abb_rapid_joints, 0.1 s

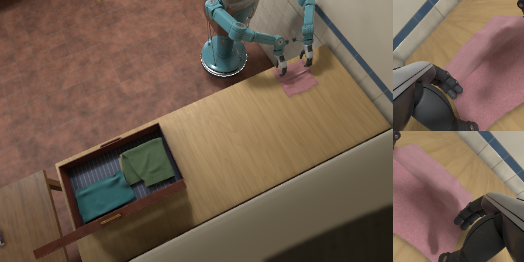R joints 120 8 -117 75 -109 64 -92, 677 -50 42, 1 0 -100, 98 -21 1, 54, tips 15 12 124, 21 81 126, 4 81 125. L joints 102 27 -87 72 64 -59 39, 717 136 41, 1 -1 -100, -98 21 -1, 54, tips 15 -12 124, 21 -81 125, 5 -81 125. Torso joints 160. Base. Camera 1229 -1040 1602, -30 15 -94, 55 84 -4
T_ROB_R: MoveAbsJ [120.1,8.4,-117.0,75.4,-109.4,63.7,-91.7], vmax, fine, tool0;
T_ROB_R: g_MoveTo 54.1;
T_ROB_R: Set_thumb [14.8,12.0,124.3];
T_ROB_R: Set_index [21.2,81.0,125.6];
T_ROB_R: Set_middle [4.0,81.2,125.2];
T_ROB_L: MoveAbsJ [101.9,26.6,-87.4,71.7,63.7,-58.7,39.5], vmax, fine, tool0;
T_ROB_L: g_MoveTo 54.0;
T_ROB_L: Set_thumb [15.0,-12.3,124.4];
T_ROB_L: Set_index [21.1,-81.3,125.1];
T_ROB_L: Set_middle [4.5,-81.3,125.1];
Set_torso [159.9];
Set_base [0.0,0.0,0.0];

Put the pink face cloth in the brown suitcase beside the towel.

T_ROB_R: MoveAbsJ [120.2,8.5,-117.0,75.5,-109.4,63.7,-91.7], vmax, fine, tool0;
T_ROB_R: g_MoveTo 54.3;
T_ROB_R: Set_thumb [15.2,12.8,124.4];
T_ROB_R: Set_index [21.1,81.2,125.6];
T_ROB_R: Set_middle [3.8,81.7,125.1];
T_ROB_L: Set_thumb [15.2,-11.9,124.6];
T_ROB_L: Set_middle [4.4,-80.5,125.3];
Set_base [-0.2,0.1,0.0];
